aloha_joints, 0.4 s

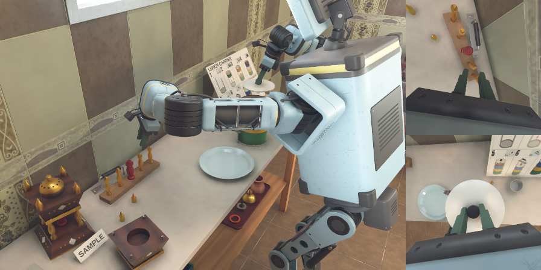R joints 102 36 -67 126 -102 99 61, 422 -105 288, 31 14 -94, 41 -91 0, 27. L joints 131 66 -124 100 -102 63 108, 535 450 181, 33 14 -93, 90 -34 27, 24. Torso joints 465. Base. Camera -364 1048 846, 60 -61 -52, -71 -70 0
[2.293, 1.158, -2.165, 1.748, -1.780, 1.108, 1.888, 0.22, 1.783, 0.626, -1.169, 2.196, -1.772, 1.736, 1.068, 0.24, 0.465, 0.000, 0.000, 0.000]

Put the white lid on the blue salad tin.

[2.290, 1.157, -2.166, 1.746, -1.780, 1.105, 1.887, 0.22, 1.707, 0.588, -1.258, 2.213, -1.898, 1.682, 1.116, 0.19, 0.466, 0.000, 0.000, 0.000]
